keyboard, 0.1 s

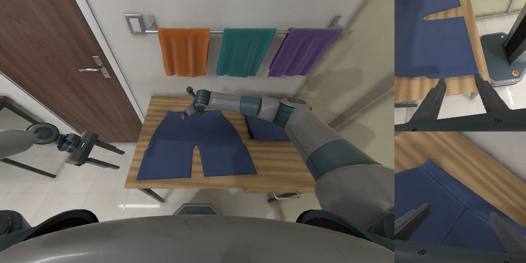R -25 608 572, -20 85 49, 86 -9 51, 128. L -364 573 245, 57 82 0, 0 0 -100, 62. Base. Head 0 54. Camera 1483, 0 82 58, 100 0 0

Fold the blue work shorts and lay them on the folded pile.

R> a15 r3 w3 i1 e2 j1
